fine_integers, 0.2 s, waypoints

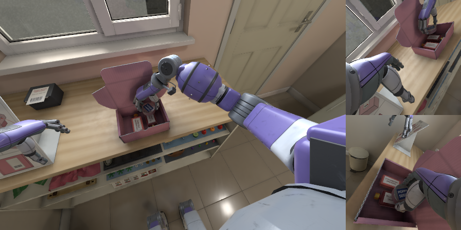R 483 -27 952, 0 0 -100, 23 97 0, 54, tips 15 13 125, 21 82 125, 4 81 125, -13 76 122. L 376 291 1013, 0 0 -100, -91 42 0, 88, tips 15 4 124, 21 -99 126, 4 -98 126, -12 -99 122. Base. Head -18 54. Camera 111 -23 1389, 56 -18 -81, -31 -95 0
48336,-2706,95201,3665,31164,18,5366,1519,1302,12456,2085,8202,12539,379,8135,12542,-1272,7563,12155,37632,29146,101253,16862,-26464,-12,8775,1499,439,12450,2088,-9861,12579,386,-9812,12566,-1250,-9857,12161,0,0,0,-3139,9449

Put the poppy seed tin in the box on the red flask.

48389,-2647,90743,3670,31154,33,3920,1711,3862,12016,2008,6435,12320,460,7218,12414,-1274,7586,12152,37655,29047,101262,16860,-26464,-10,8823,1485,407,12442,2084,-9933,12570,386,-9794,12566,-1244,-9897,12117,9,-11,4,-3144,9449
